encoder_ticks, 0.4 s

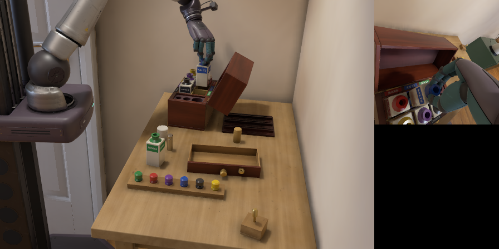R joints -37 39 13 71 -44 87 116, 516 293 208, -2 -4 -100, 51 -86 2, 15, tips 15 30 124, 24 60 125, 6 60 126, -10 42 56, -22 41 51. Torso joints 664. Base. Camera 443 -1123 667, 1 89 -45, 100 0 3
1625,2493,2197,2860,1547,3043,3368,15,15,30,124,24,60,125,6,60,126,-10,42,56,-22,41,51,664,0,0,2048

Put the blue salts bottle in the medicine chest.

1622,2502,2198,2858,1547,3036,3378,0,16,49,118,22,52,123,6,51,121,-11,42,56,-21,41,51,664,0,0,2048
